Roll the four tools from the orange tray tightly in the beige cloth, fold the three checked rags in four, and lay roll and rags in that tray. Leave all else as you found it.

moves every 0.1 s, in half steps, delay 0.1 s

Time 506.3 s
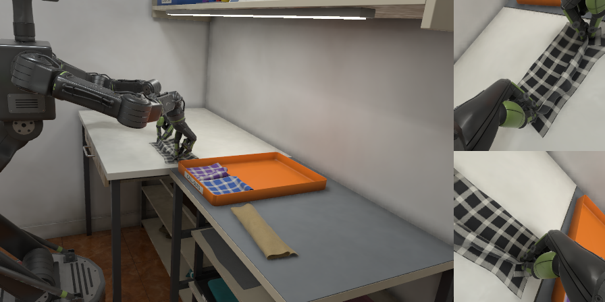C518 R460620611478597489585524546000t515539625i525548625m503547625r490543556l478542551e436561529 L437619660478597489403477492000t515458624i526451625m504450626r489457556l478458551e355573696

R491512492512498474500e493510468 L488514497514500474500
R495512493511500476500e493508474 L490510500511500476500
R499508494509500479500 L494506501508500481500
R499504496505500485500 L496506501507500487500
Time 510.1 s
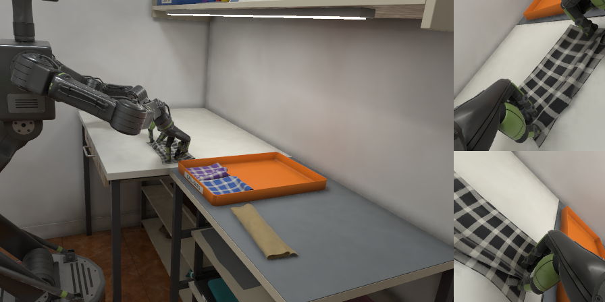C518 R460623611499600499588502547016t510506625i520538621m505537620r490543556l478542551e434564522 L436622660498600500400498491012t510488624i521462621m505460620r489457556l478458551e347577699

hold
hold
Lt500499500
L500498498
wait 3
R498494500500498500500t506522499i503522505m500527506r500497510l501497509 L498494500t505490500i503479505m501471505r501503510l501503509
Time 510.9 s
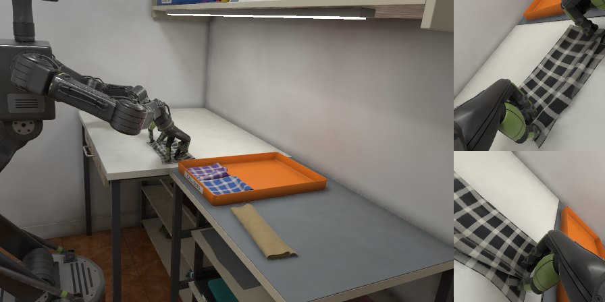C518 R460623611499600499588502547016t510506625i520538621m505537620r490543556l478542551e434564522 L436622660498600500400498491012t510488624i521462621m505460620r489457556l478458551e348577699

R498492500t507518499i503537505m499537507 L496490499t505493500i504464506m501464506
R496486499502498500500t505511499m500534505 L496486499t504495500i502469504m502470504e501488506
R496484499502496500500t501498499i500517500m502519500 L496482499500502500500m501487500r500500502l500500502
R493482503500490500500t499495500i500508499 L498478502500504498500i499493499r500500501
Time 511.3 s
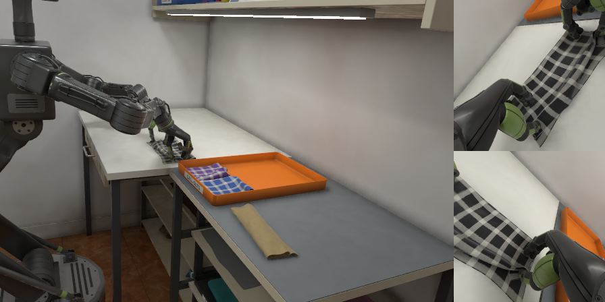C518 R460621611499600499587502549034t516522624i524571626m504572626r490540565l479539559e434563522 L436620660498600500400498491037t515481624i524430626m506427626r490460565l479461560e348576699

R490484506500484500500t499496500i500504500 L498476502500506498500
R488484510500476498500 L500474502500508500500
R485484511500472498500 L500474502500510500500
R485486511500470500500 L501474504500512498500
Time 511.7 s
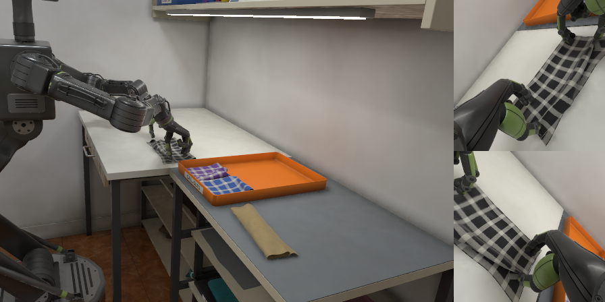C518 R458617613500600499578501563044t515518624i524576626m506577625r490540566l479539560e434561520 L436614660499600500400499497041t515481624i524425625m506426625r490460566l478461559e348572701

R485486511500470500500 L499472504500512498500
R485486511500470500500 L499472504500512500500
R485486511500472500500 L499474504500512500500
R490488508500478500500 L501480504500508498500
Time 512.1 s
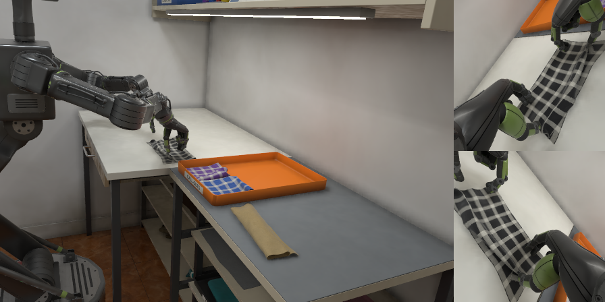C518 R455615615500600499562500578044t515518624i524577626m506577625r490540566l479539560e435559519 L436609661499600500400499506041t515481624i524425625m506426625r490460566l478461559e347569702

R493492505500486500500 L500486502500504498500
R496494501502492500500 L498492500500502500500
R496496499
hold
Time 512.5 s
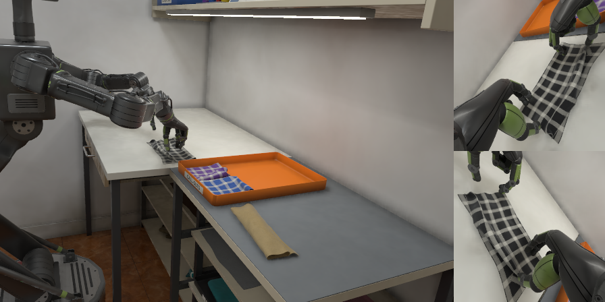C518 R454614616500600500556500583044t515518624i524577626m506577625r490540566l479539560e435558518 L436607661500600500400500508041t515481624i524425625m506426625r490460566l478461559e347569703

hold
R495504495
R494510489
R493514484500500498500
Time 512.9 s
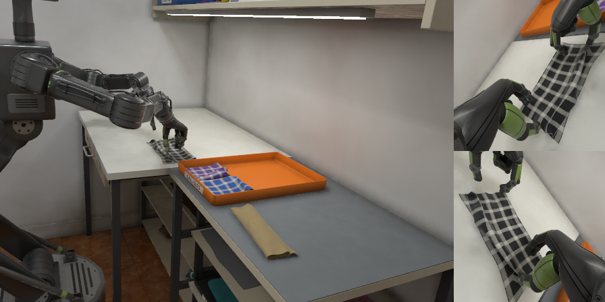C518 R454615615500600500557500582044t515518624i524577626m506577625r490540566l479539560e434559517 L436607661500600500400500508041t515481624i524425625m506426625r490460566l478461559e347569703

R493512484
R494506489
Re501494496
hold
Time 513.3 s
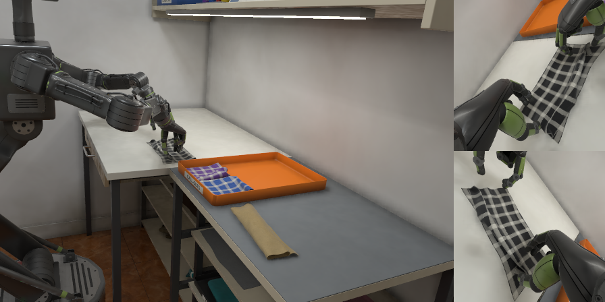C518 R453617613501600501557499582044t515518624i524577626m506577625r490540566l479539560e433559515 L436607661500600500400500508041t515481624i524425625m506426625r490460566l478461559e347569703

hold
Rt501508500i497507500m498507500
Rt501510501
Rt501510501i498506500m498506500
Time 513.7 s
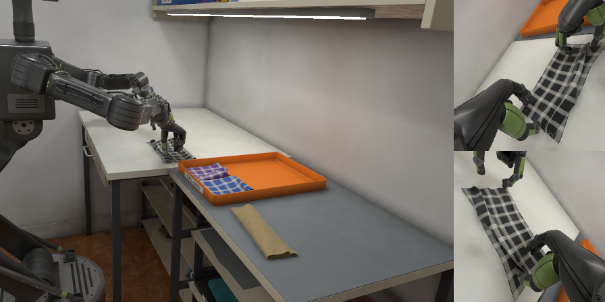C518 R453617613501600500557499582043t516523624i521582626m505582625r490540566l479539560e434559515 L436607661500600500400500508041t515481624i524425625m506426625r490460566l478461559e347569703

Rt501507500m499503500
Ri500501500
hold
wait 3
R498504500
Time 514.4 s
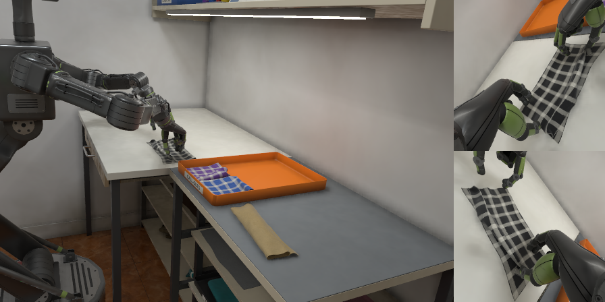C518 R453617613501600500557499582039t517530624i521584626m504584625r490540566l479539560e434559515 L436607661500600500400500508041t515481624i524425625m506426625r490460566l478461559e347569703

R500510502
R500516502
R500518500
R498518500
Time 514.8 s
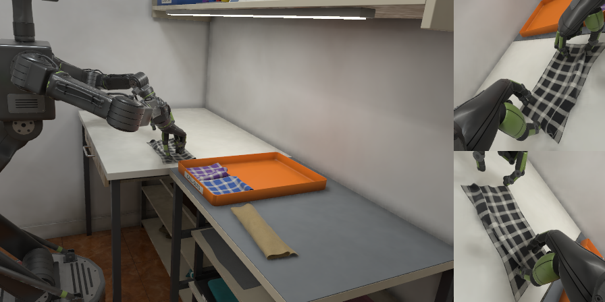C518 R453620613501600500557499582039t517530624i521584626m504584625r490540566l479539560e433561516 L436607661500600500400500508041t515481624i524425625m506426625r490460566l478461559e347569703

R498514500
R498508500
hold
R498502498
hold
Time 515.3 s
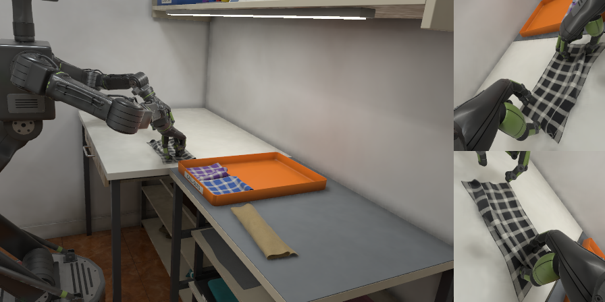C518 R453622613501600500557499582039t517530624i521584626m504584625r490540566l479539560e433562516 L436607661500600500400500508041t515481624i524425625m506426625r490460566l478461559e347569703

hold
R500502500t499488500
Rt497480501
Rt496480502
hold
Rt498489501
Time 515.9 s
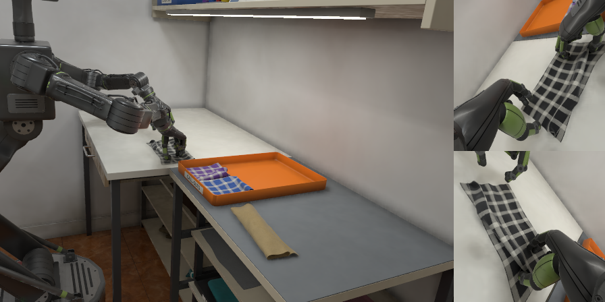C518 R453622614501600500557499582055t514514626i521584626m504584625r490540566l479539560e433562517 L436607662500600500400500508041t515481624i524425625m506426625r490460566l478461559e347569703

Rt498488500
Rt499488499
Rt499487498
Rt499488497
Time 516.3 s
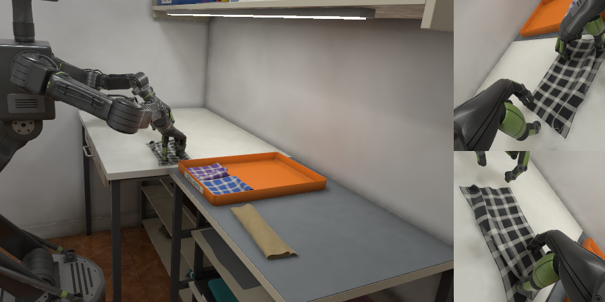C518 R453622613501600500557499582067t511502626i521584626m504584625r490540566l479539560e433562517 L436607661500600500400500508041t515481624i524425625m506426625r490460566l478461559e347569703

hold
hold
hold
Rt500499500
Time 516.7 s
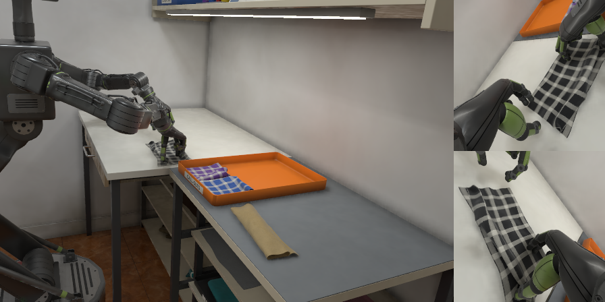C518 R453623613501600501557499582077t510492623i521584626m504584625r490540566l479539560e433562516 L436607661500600500400500508041t515481624i524425625m506426625r490460566l478461559e347569703

hold
R498498498t505515501i503490500m503489500 L500498500t500499500i500501500m500501500
R498492498500502500500t505514501 L502498500
R500484500t504513500m502494500 L504498499500498500500
R502476500500504500500t501510500i500496500m500497500 L508500500500494500500i500501500
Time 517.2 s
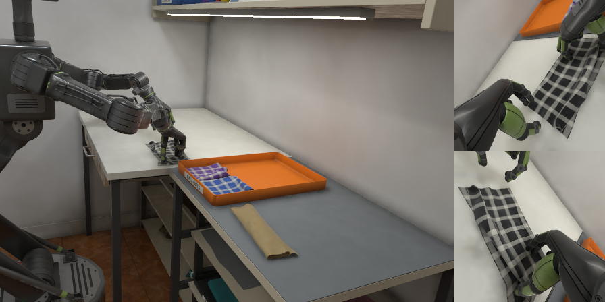C518 R453622613501600501557499582060t514502625i523577626m506577625r490540566l479539560e433562516 L437607662500600500400500508040t515480624i524426625m506426625r490460566l478461559e347569703

R508472500500508500500t500512500 L514502503500490500500
R516476499500516500500t500512500m500498500 L518506502500488498500
R523482497500524500500t500503500i500496500m500498500 L524508503500484498500
R529486496500530498500t501509499i500491499m500493499r500501498l500501498 L530510504500480500500
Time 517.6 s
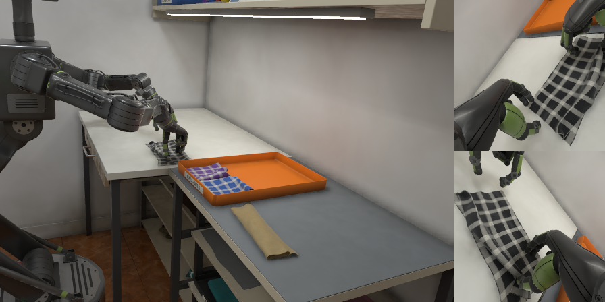C518 R455618613501600500562499578044t515515624i523573626m506574625r490540566l479539560e434560517 L440608662500600500400500502039t515480624i524427625m506427625r490460566l478461559e350569701

R532488495500532498500t500502500i500498500m500499500r500500501l500501500 L532510505500476500500
R532490495500532500500t501510499i500496499m500496499r500500499l500501499e506496520 L532510505500476498500
R532488495502532500500t500501500i500506500m500504500r500500502l500500501e506494520 L532510505500478498500
R532488495500532498500r500500501 L530508504500478498500
